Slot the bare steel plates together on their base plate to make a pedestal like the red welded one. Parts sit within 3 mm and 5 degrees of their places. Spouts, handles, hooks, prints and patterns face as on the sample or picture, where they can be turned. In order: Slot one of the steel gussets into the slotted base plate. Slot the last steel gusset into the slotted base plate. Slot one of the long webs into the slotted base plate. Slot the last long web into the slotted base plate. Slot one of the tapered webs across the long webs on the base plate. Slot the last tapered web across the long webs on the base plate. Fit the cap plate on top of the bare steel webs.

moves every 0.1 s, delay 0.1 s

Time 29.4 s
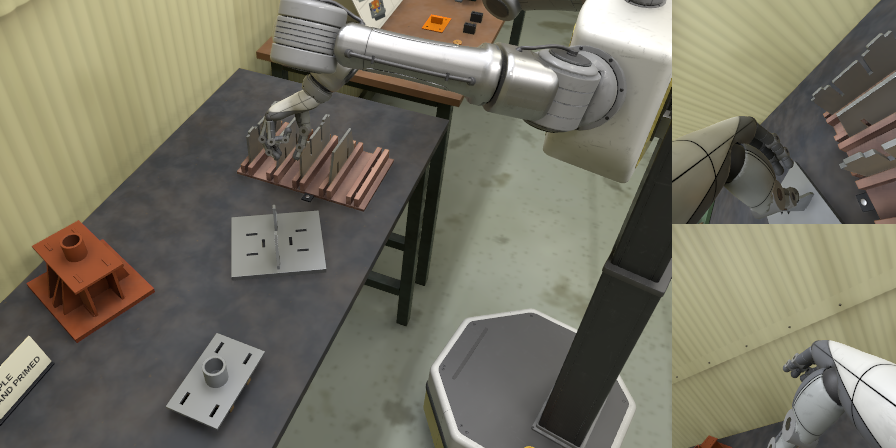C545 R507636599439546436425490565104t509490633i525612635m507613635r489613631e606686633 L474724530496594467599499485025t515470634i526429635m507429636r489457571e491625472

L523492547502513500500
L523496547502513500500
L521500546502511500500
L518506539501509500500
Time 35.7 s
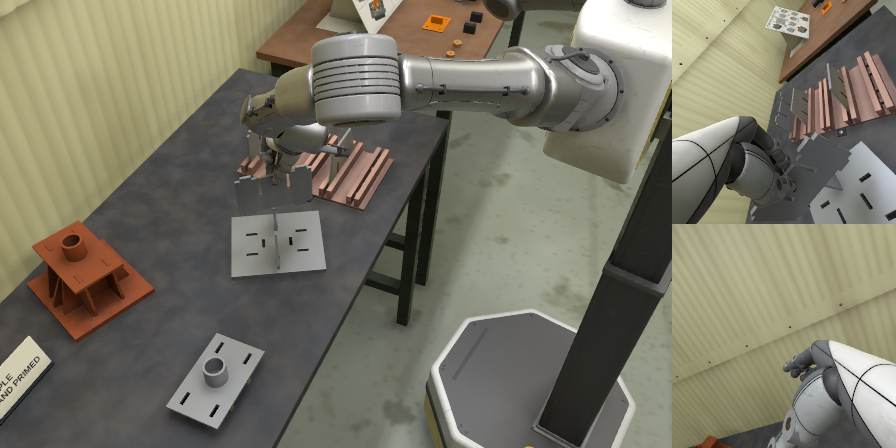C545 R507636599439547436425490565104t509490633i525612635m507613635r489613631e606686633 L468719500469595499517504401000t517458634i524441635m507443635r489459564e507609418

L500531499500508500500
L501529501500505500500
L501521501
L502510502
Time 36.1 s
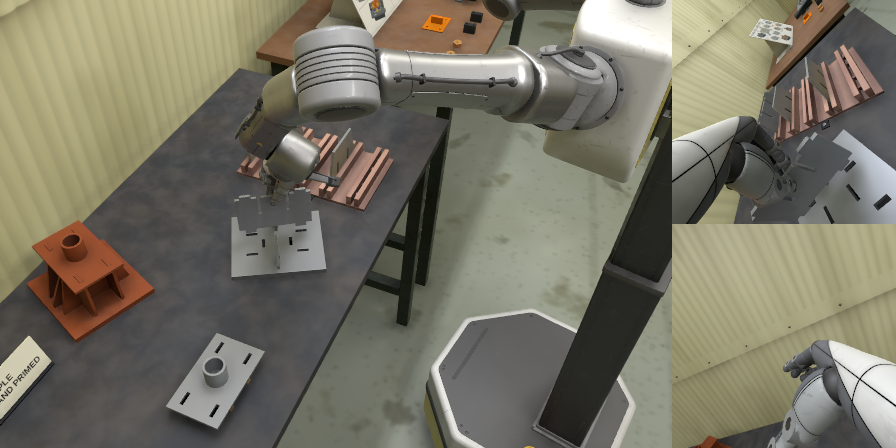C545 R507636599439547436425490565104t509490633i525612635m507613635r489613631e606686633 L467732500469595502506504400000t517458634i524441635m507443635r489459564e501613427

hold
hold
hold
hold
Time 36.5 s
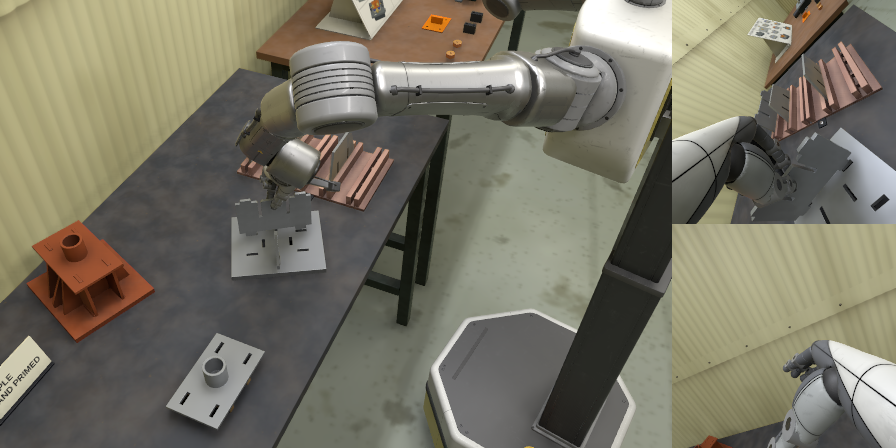C545 R507636599439546436425490565104t509490633i525612635m507613635r489613631e606686633 L468734500469595502507504400000t517458634i524441635m507443635r489459564e500617425

hold
hold
L503498502
hold
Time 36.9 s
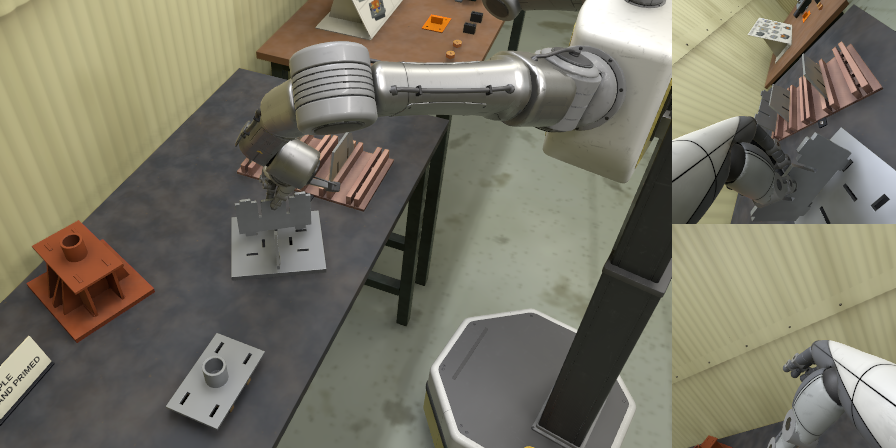C545 R507636599439547436425490565104t509490633i525612635m507613635r489613631e606686633 L467734500469595502507504400000t517458634i524441635m507443635r489459564e500617425

hold
hold
hold
L502499502498504500500
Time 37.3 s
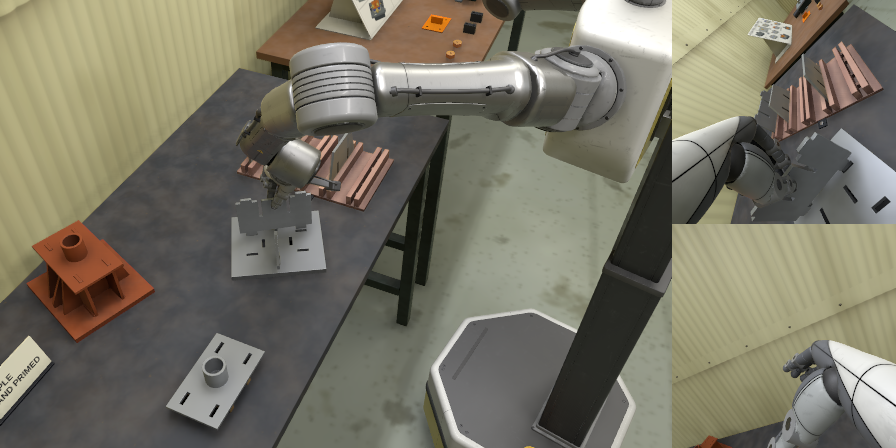C545 R507636599439546436425490565104t509490633i525612635m507613635r489613631e606686633 L468734501469595502507504400000t517458634i524441635m507443635r489459564e500618425

L502500503497508500500
L501499504498506500500
L502500502
L502501500
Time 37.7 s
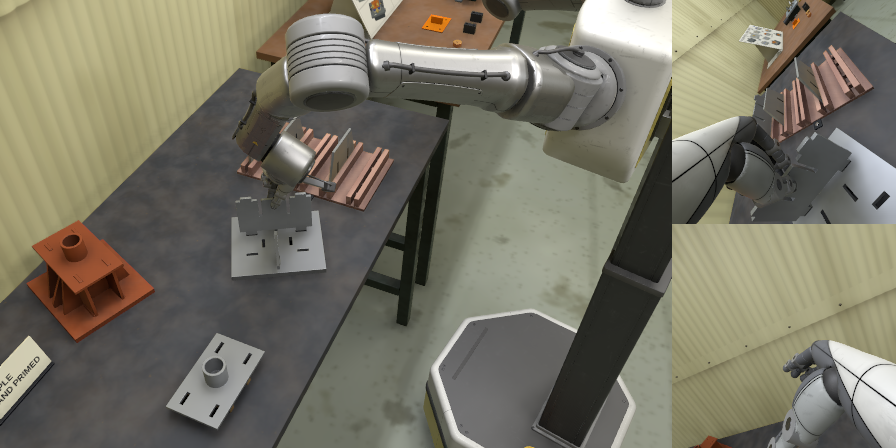C545 R507636599439546436425490565104t509490633i525612635m507613635r489613631e606686633 L467735502469595502499502400000t517458634i524441635m507443635r489459564e498613434

L502502498e498506501
L502504499e497509501
L502506500e497510500
L502503501499500501500
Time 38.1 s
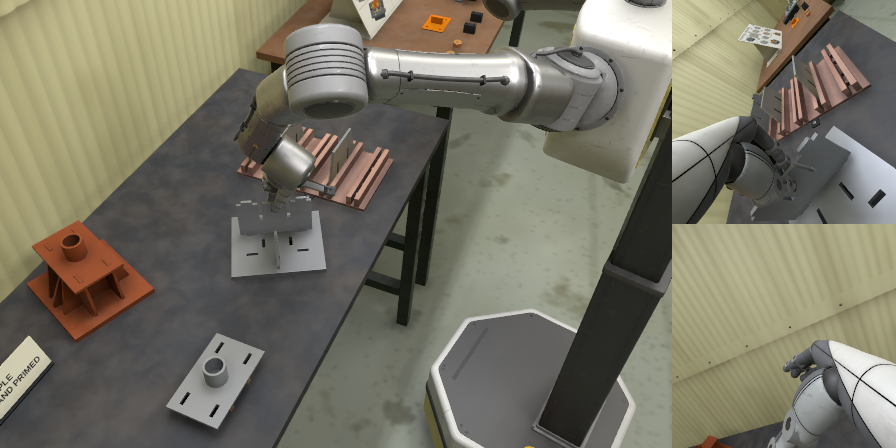C545 R507636599439547436425490565104t509490633i525612635m507613635r489613631e606686633 L467737501469595502499501400000t517458634i524441635m507443635r489459564e498616433

hold
hold
hold
Lt505475489i498512495m499513493
Lt502491498i499504499m500505498
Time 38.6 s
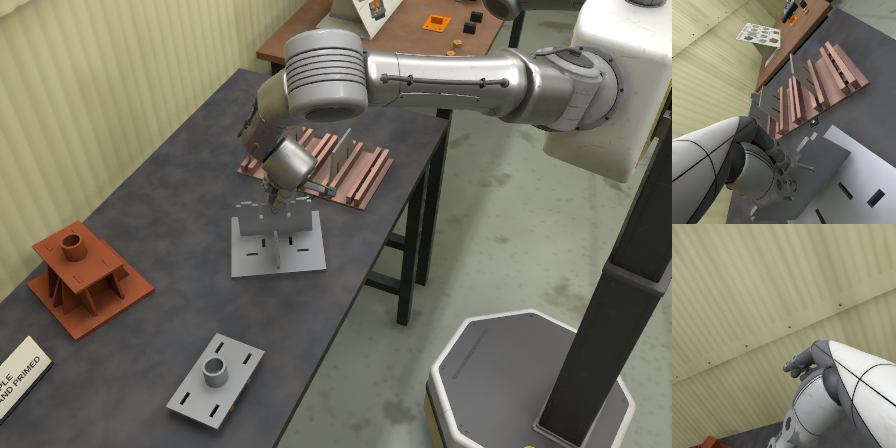C545 R507636599439546436425490565104t509490633i525612635m507613635r489613631e606686633 L468738501469595501499501400000t517458634i524441635m507443635r489459564e498617432

Lt500501500i500499500m499500500
L501498500m498499500
Lt500500499
Lt500500499i500499499m500499499
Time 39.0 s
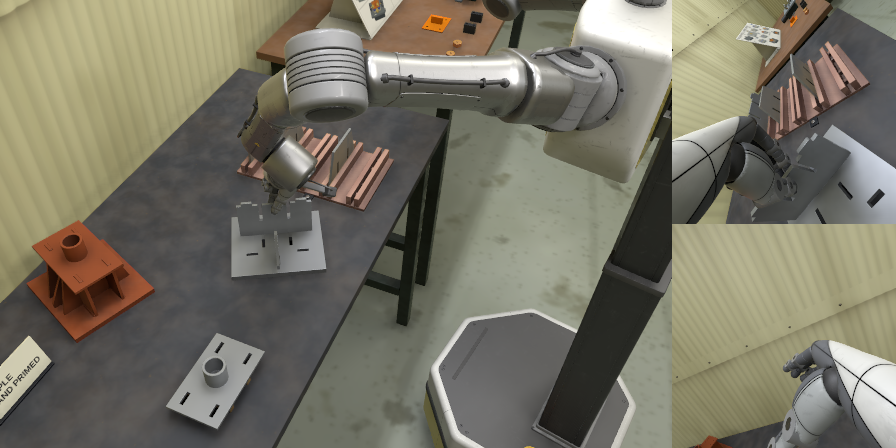C545 R507636599439546436425490565104t509490633i525612635m507613635r489613631e606686633 L468738501469595501499501400004t517461635i523440636m507442636r489459564e498617432

Lt500502499i500497499m500497499
L504491500t499506500i500493500m500491500r500499502
L506479500t499509500i501490500m500489500r500499505
L504469509502497498500r500499505
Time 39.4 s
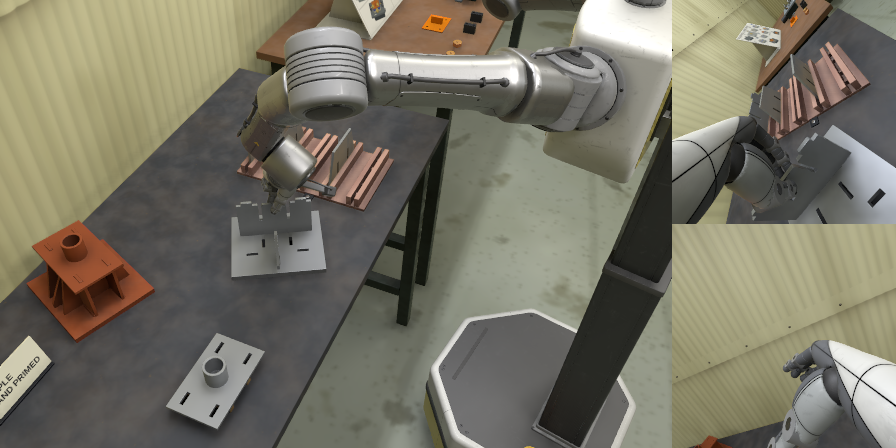C545 R507636599439547436425490565104t509490633i525612635m507613635r489613631e606686633 L468737501469595501499501400009t516463634i524437635m507438635r489459564e498616432

L501465523505491496500i502496500r500498505
L496470535508484493500t500501500
L492478542511480490500r500499502
L489485546511477489500
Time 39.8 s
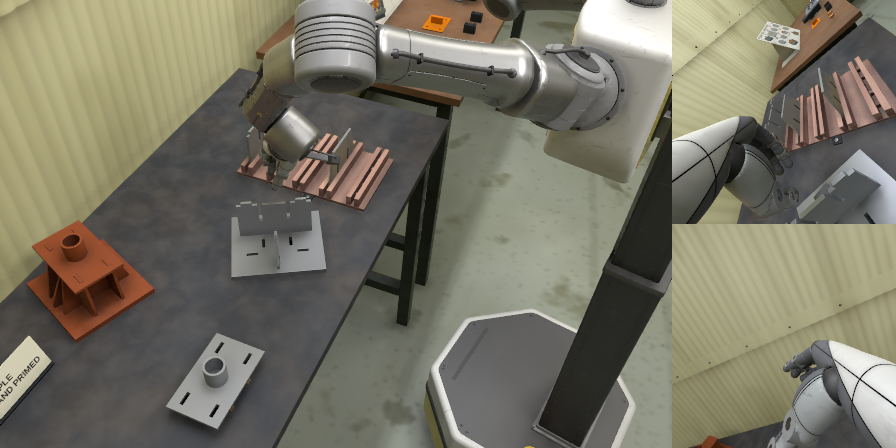C545 R508636599439546436425490565104t509490633i525612635m507613635r489613631e606686633 L468724510474597504512508401024t515470634i525429635m507430635r489457570e500608435

L488490547511476489500
L488493548511476488500
L488494547510476487500
L488496549509475487500
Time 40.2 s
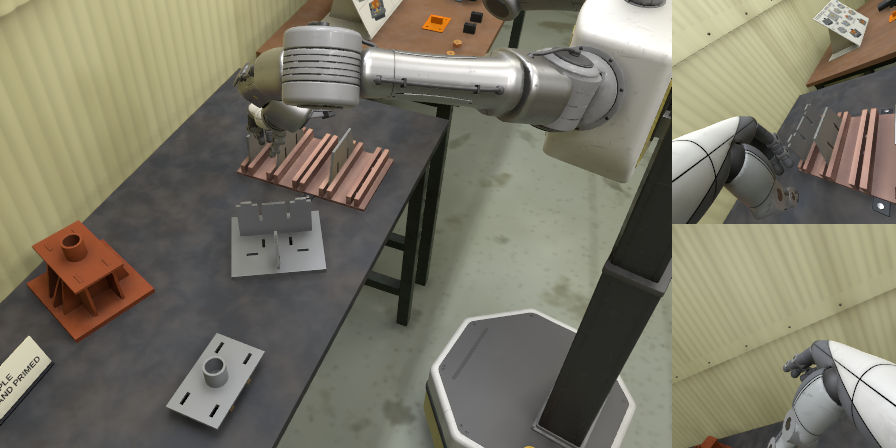C545 R507636599439547436425490565104t509490633i525612635m507613635r489613631e606686633 L463719531489599513548516414024t515470634i526429635m507429635r489457571e495618437

L488499549508475487500
L488503548507476486500e489519544
L488506548505476486500
L490509545504480488500
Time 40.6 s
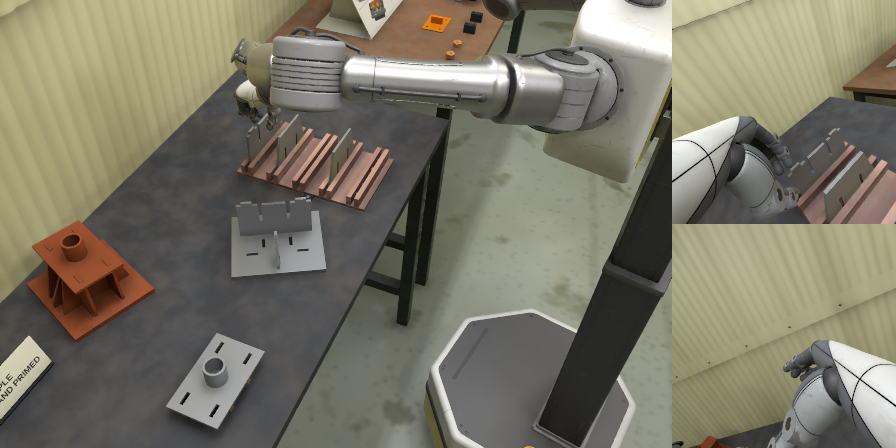C545 R507636599439547436425490565104t509490633i525612635m507613635r489613631e606686633 L458719552504597522578510439024t515470634i526429635m507429635r489457571e490627452

L492514539503485491500
L495515528502491495500
L498513515501496499500
L501509505
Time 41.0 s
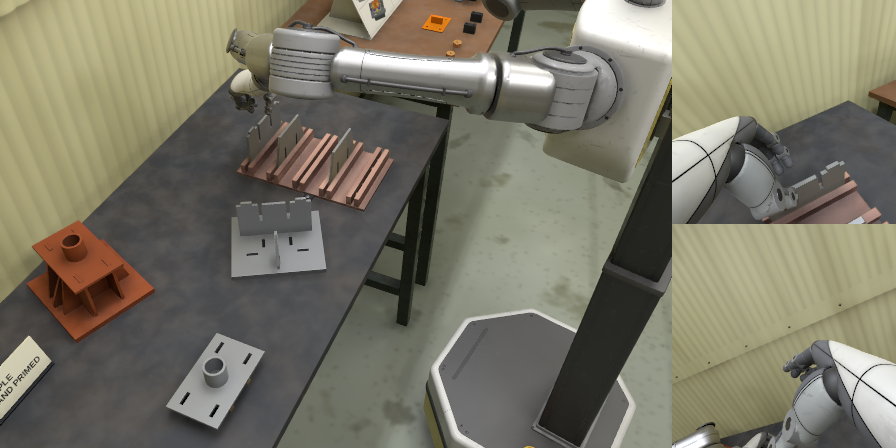C545 R507636599439546436425490565104t509490633i525612635m507613635r489613631e606686633 L455725569513595528591499458024t515470634i526429635m507429635r489457571e489635469

hold
hold
L501499500
Li500499500
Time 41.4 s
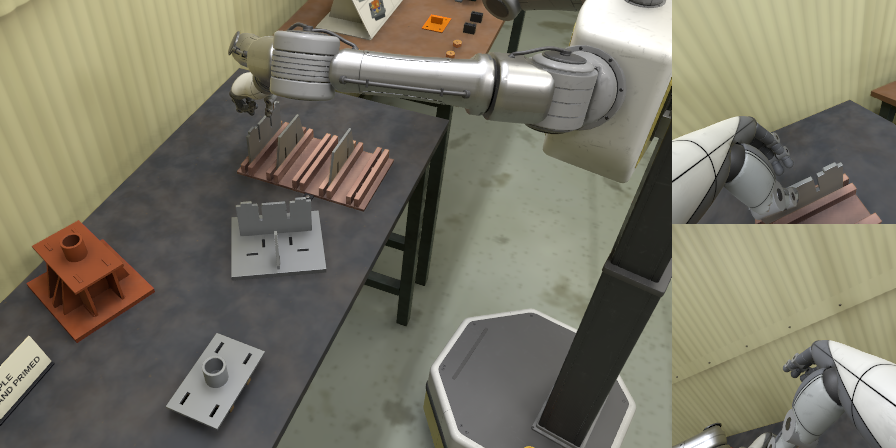C545 R507636599439546436425490565104t509490633i525612635m507613635r489613631e606686633 L455727571513595528591500459024t515470634i526429635m507429635r489457571e489637471

L501503501t500497500i500503500m500503500
L501509501t501496500i500504500m500505500
L502514502
L502516502t501497500i500504500m500505500
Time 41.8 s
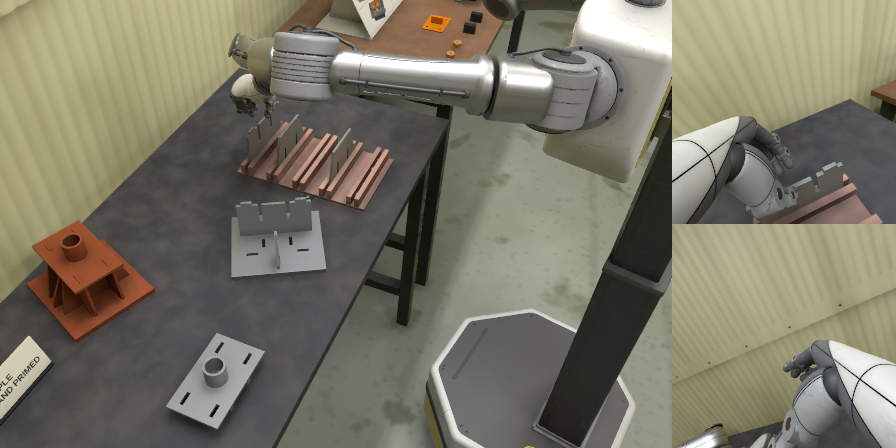C545 R507636599439546436425490565104t509490633i525612635m507613635r489613631e606686633 L454729571513595528591500459020t516468634i526431635m507432635r489457571e489638472

L502516502t500497500i500504500m500505500
L503512502500500500500t500497500i500504500m500505500
L503506501t500497500i500504500m500505500
Lt500497500i500504500m500505500
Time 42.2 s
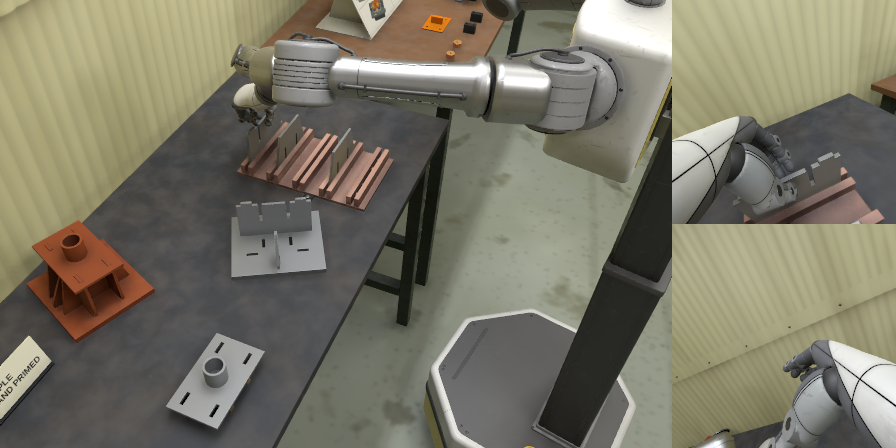C545 R507636599439546436425490565104t509490633i525612635m507613635r489613631e606686633 L455736572513595528591500459011t516464634i526436635m507438635r489457571e489643475

Lt500497500i500505500m500505500
Lt501497500i500505500m500502500
Lt500501500i500505500m500500499
Lt501494498i499503499m499505498
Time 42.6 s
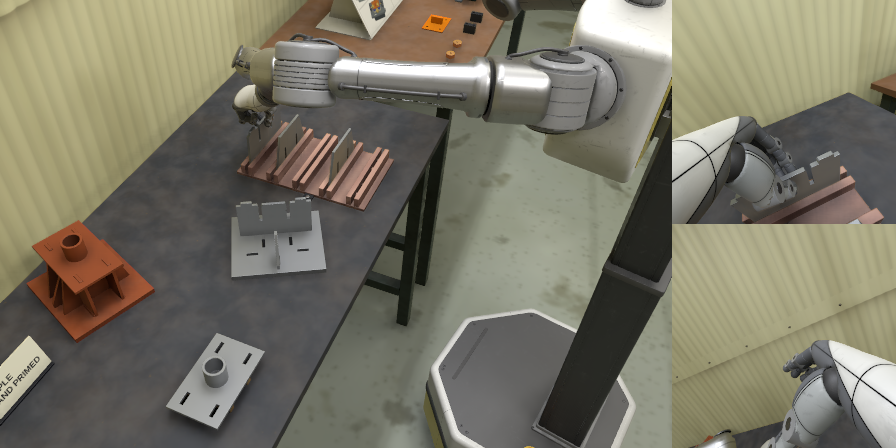C545 R507636599439546436425490565104t509490633i525612635m507613635r489613631e606686633 L455736572513595528591500459004t516462634i526441635m507442636r489457571e489643475

Lt502480493i498508496m499511495r500499498
Lt504468486i496512494m498516492r500500497
Lt504466484i496514493m498516491r500500497
Lt504467484i496515493m497517490r500500497
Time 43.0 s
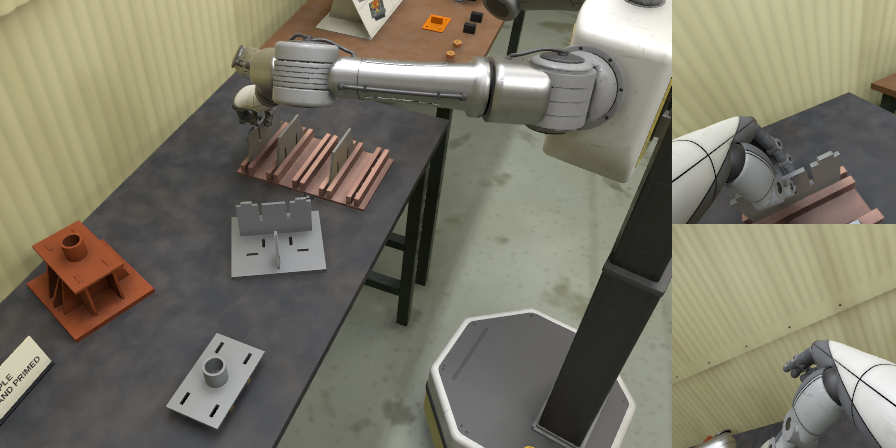C545 R507636599439546436425490565104t509490633i525612635m507613635r489613631e606686633 L455737572513595528591500459000t517460634i525443635m508444635r489456569e489643475

Lt504467484r500500497
Lt504467484r500500497
Lt503468484m499518490r500499497
L502499498t503468484r500499497
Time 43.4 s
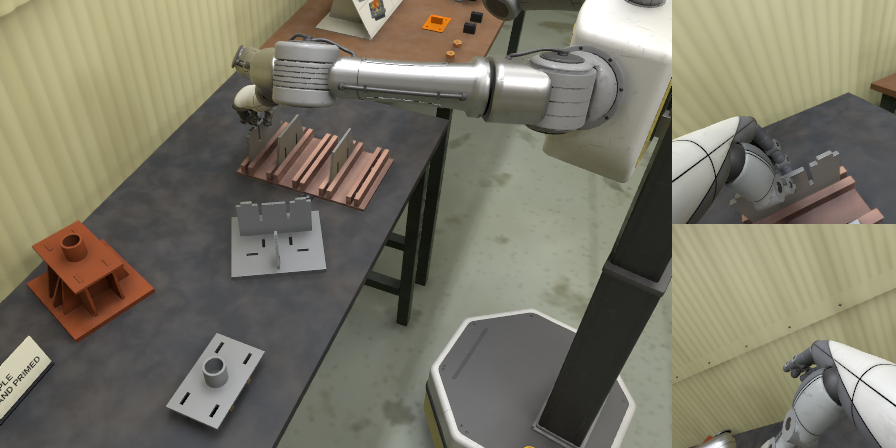C545 R507636599439546436425490565104t509490633i525612635m507613635r489613631e606686633 L455736573513595528591500459000t517459634i522443635m506443635r489457565e489643475

Lt503468485r500499497
Lt503468485
Lt502468485r500499498
Lt502468485
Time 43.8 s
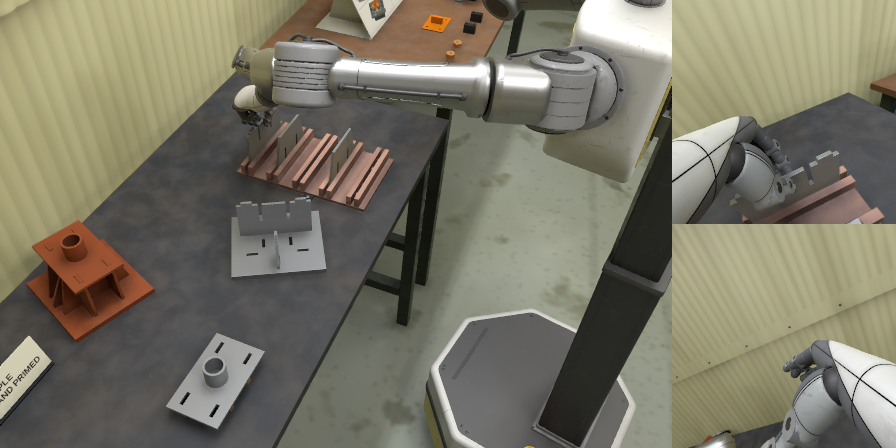C545 R507636599439546436425490565104t509490633i525612635m507613635r489613631e606686633 L455736572513595528591500459000t517459634i522443635m506444635r489455562e489643475

Lr500504502
Lr500503502
Lr500503502
Lr500501501
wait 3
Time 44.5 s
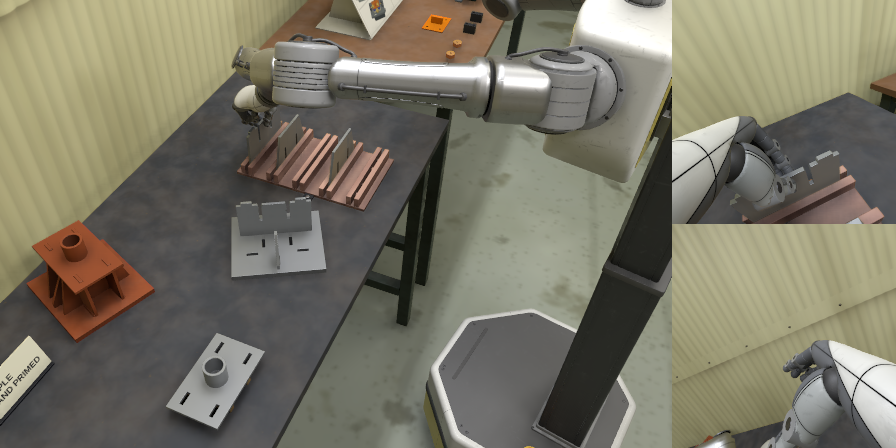C545 R507636599439546436425490565104t509490633i525612635m507613635r489613631e606686633 L455736572513595528591500459000t517459634i522443635m506444635r489459564e489643475

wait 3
L502494499
L502489499
L501481500
L502473498500499500500
L505461487500494500500
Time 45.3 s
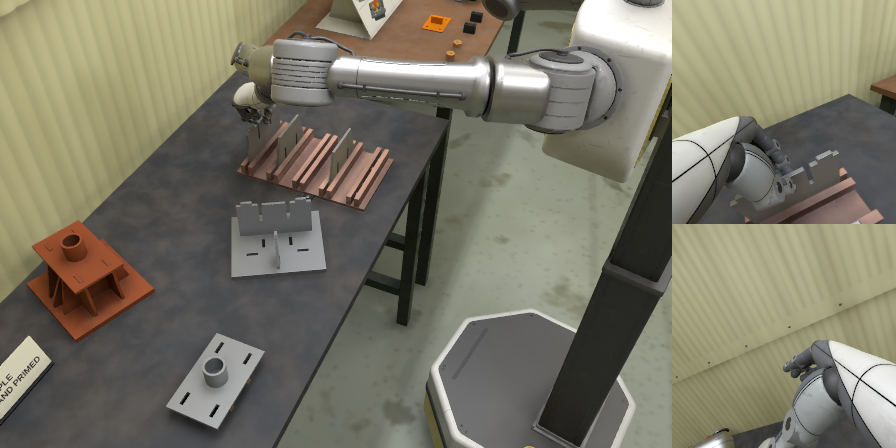C545 R507636599439546436425490565104t509490633i525612635m507613635r489613631e606686633 L455733572513595528591500459000t517459634i522443635m506444635r489459564e489641474

L508454474500489499500
L509455465500481500500
L510460460499474500500
L510464459499471501500e506472484
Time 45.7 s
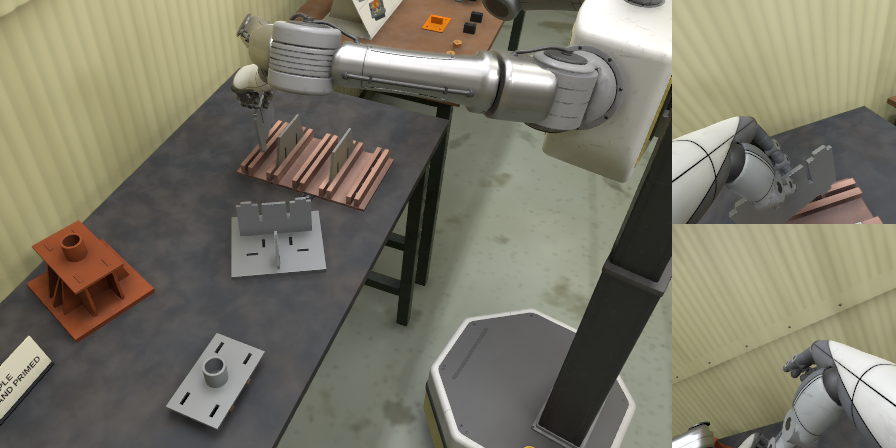C545 R507636599439546436425490565104t509490633i525612635m507613635r489613631e606686633 L457717563508595530597500474000t517459634i522442635m505445635r489459564e489628464

L510467458499471501500e506476486
L510469457499471500500e506480487
L510471455499471500500e507481488
L511474453499471500500
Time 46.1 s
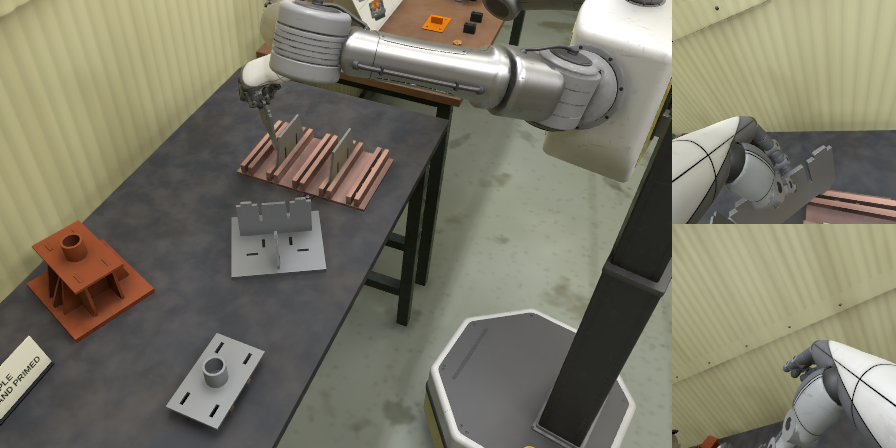C545 R507636599439546436425490565104t509490633i525612635m507613635r489613631e606686633 L460703545494595531598501517000t517459634i522442635m505445635r489459564e492617455

L511478452498470500500
L511482451498470500500
L511486450498470501500
L511494450498470501500
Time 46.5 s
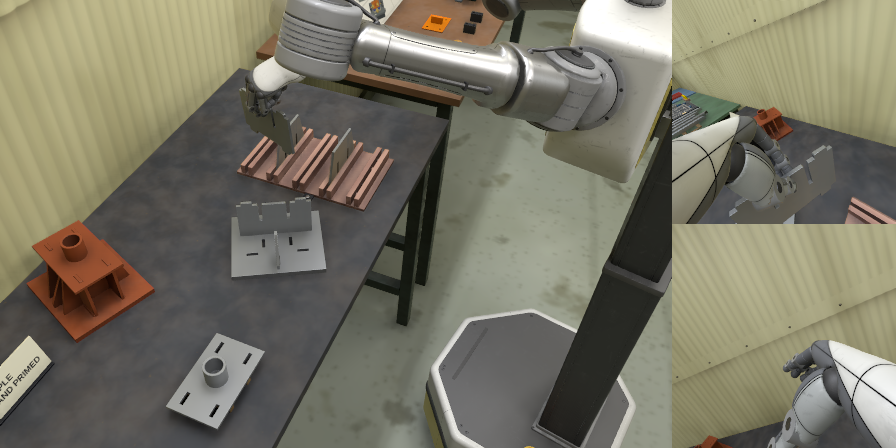C545 R507636599439546436425490565104t509490633i525612635m507613635r489613631e606686633 L463694524481595525582502557000t517459634i522442635m505445635r489459564e495611448

L511502450498470500500
L510514453498471500500
L509525457498471500500
L508535465499470500500e492520508
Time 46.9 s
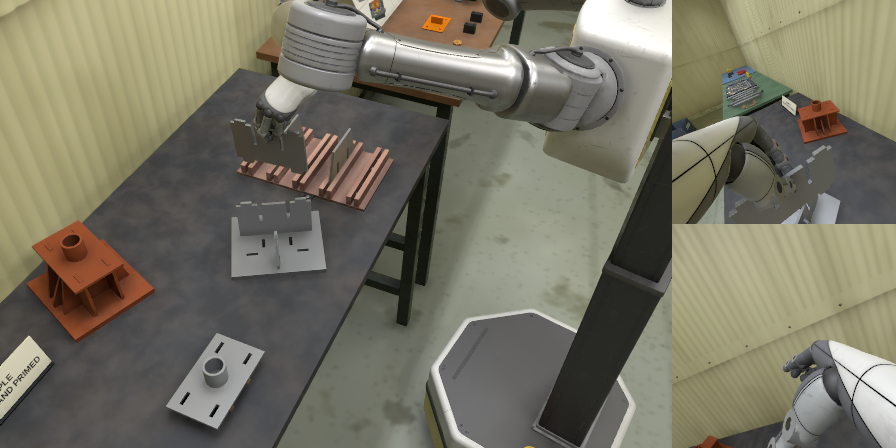C545 R507636599439546436425490565104t509490633i525612635m507613635r489613631e606686633 L467695503471595513550504586000t517459634i522442635m505445635r489459564e496613442

L506542474499470500500
L505549481498471500500
L504551487498473500500
L503547492499481500500
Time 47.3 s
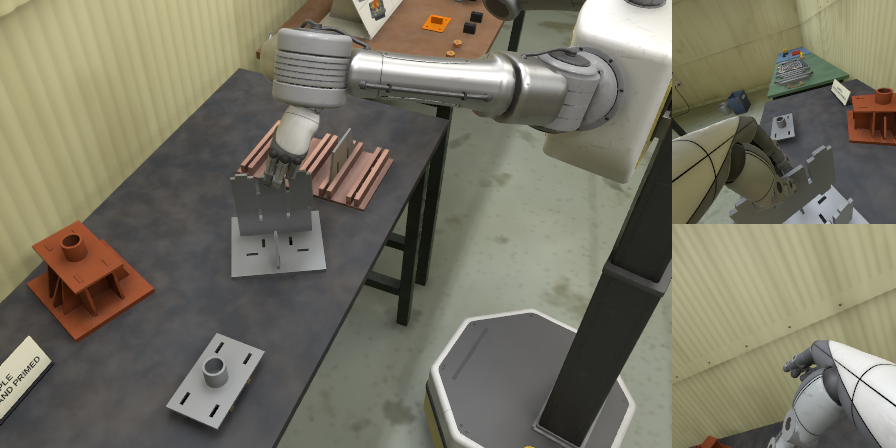C545 R507636599439547436425490565104t509490633i525612635m507613635r489613631e606686633 L469714490469595498509505599000t517459634i522442635m505445635r489459564e492624446

L503540496500491500500
L503527498500497500500
L503514499
L503504500501500500500
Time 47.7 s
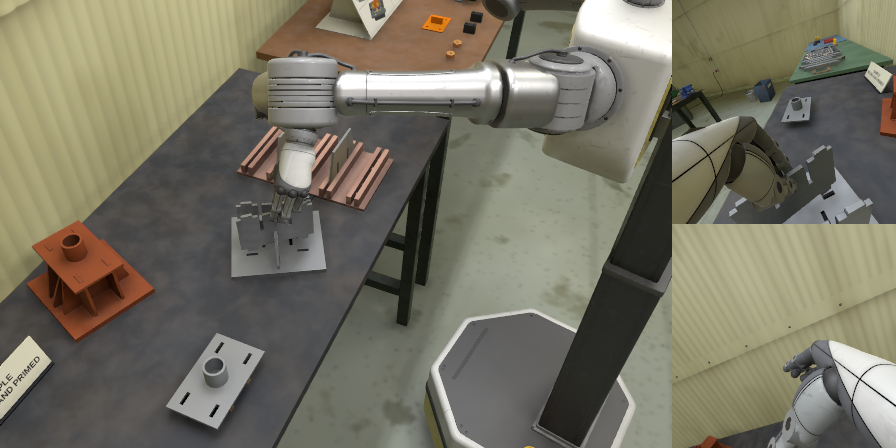C545 R507636599439547436425490565104t509490633i525612635m507613635r489613631e606686633 L469732487470595491490506599000t517459634i522442635m505445635r489459564e489636452

hold
hold
hold
hold
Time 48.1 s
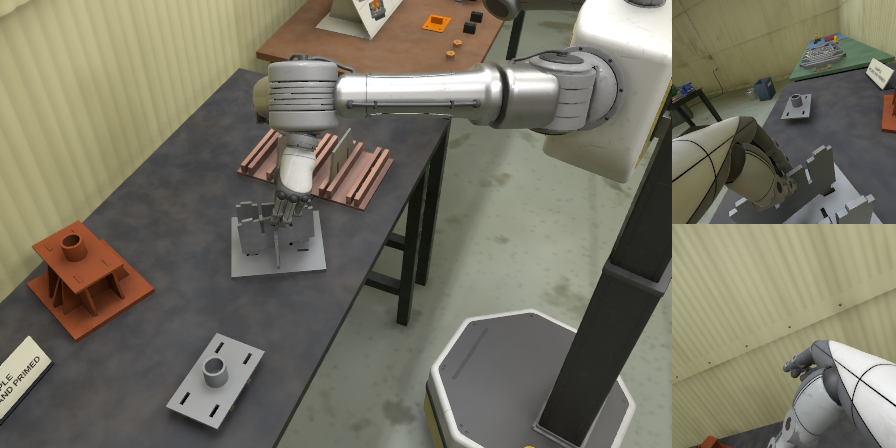C545 R507636599439546436425490565104t509490633i525612635m507613635r489613631e606686633 L469734487470595492490506599000t517459634i522442635m505445635r489459564e489638452

hold
L501497501
hold
hold
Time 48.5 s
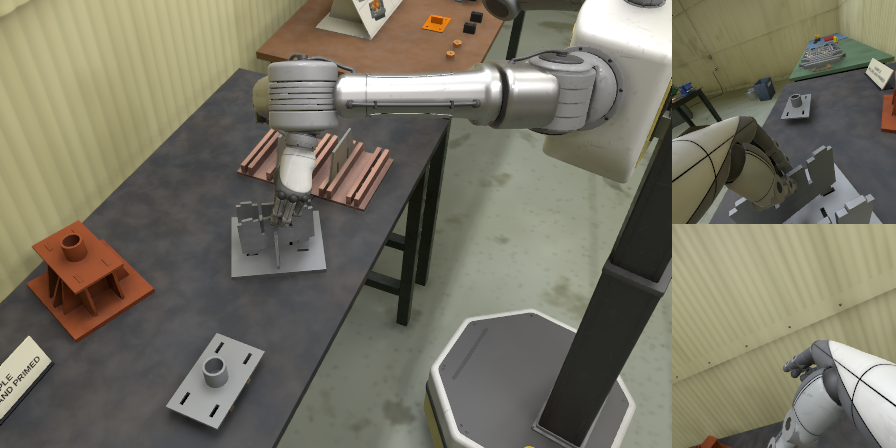C545 R507636599439546436425490565104t509490633i525612635m507613635r489613631e606686633 L469734487470595492490506599000t517459634i522442635m505445635r489459564e489638452

hold
L502498499498505501500
L502498498497511502500
L502499498497513502500
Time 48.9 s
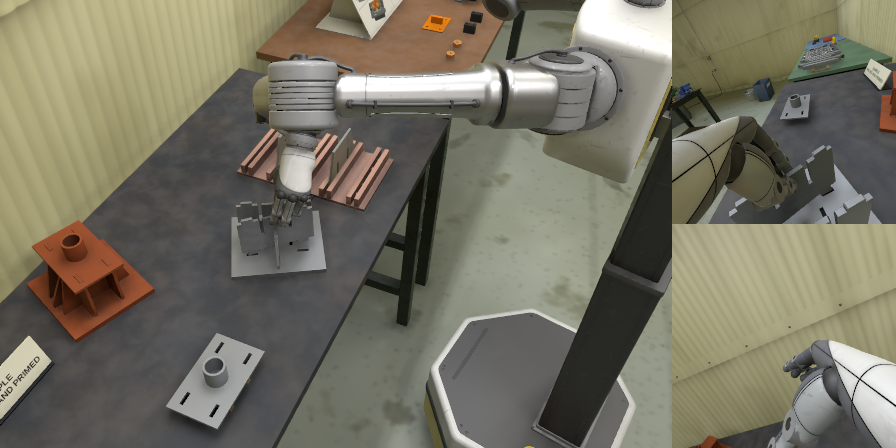C545 R507636599439546436425490565104t509490633i525612635m507613635r489613631e606686633 L469734487469595491493507600000t517459634i522442635m505446635r489459564e489637452

L502499498497511502500
L502499498498507502500
L502499499
L501500500
